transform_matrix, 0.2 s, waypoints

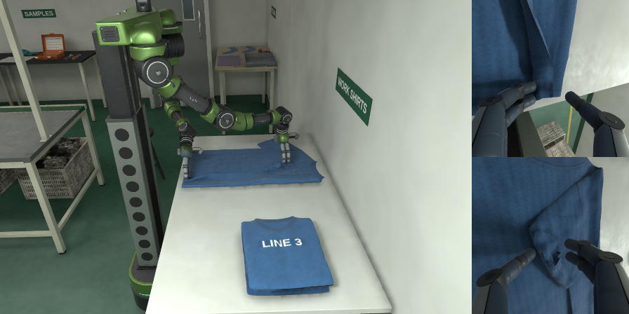R 641 25 44, 7 -47 -88, 0 -88 47, 45, tips 0 -32 146, 12 30 146, -12 31 147. L 144 -91 44, 0 -50 -86, 0 -86 50, 45, tips 0 32 145, 12 -30 146, -12 -30 146. Base. Camera 373 -1507 927, 1 87 -49, 100 -2 -3
right matrix: 0.997 0.000 0.074 0.641 0.035 -0.881 -0.472 0.025 0.065 0.473 -0.879 0.044; gripper: 0.045; thumb: 0.000 -0.032 0.146; index: 0.012 0.030 0.146; middle: -0.012 0.031 0.147
left matrix: 1.000 0.000 0.003 0.144 0.001 -0.864 -0.503 -0.091 0.003 0.503 -0.864 0.044; gripper: 0.045; thumb: 0.000 0.032 0.145; index: 0.012 -0.030 0.146; middle: -0.012 -0.030 0.146
base: 0.000 0.000 0.000

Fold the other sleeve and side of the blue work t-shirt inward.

right matrix: 0.997 0.000 0.073 0.640 0.035 -0.881 -0.471 0.030 0.065 0.473 -0.879 0.045; gripper: 0.044; index: 0.012 0.030 0.147; middle: -0.012 0.030 0.147
left matrix: 1.000 -0.001 0.003 0.145 0.001 -0.864 -0.503 -0.087 0.004 0.503 -0.864 0.045; gripper: 0.042; thumb: 0.000 0.030 0.145; middle: -0.012 -0.029 0.146
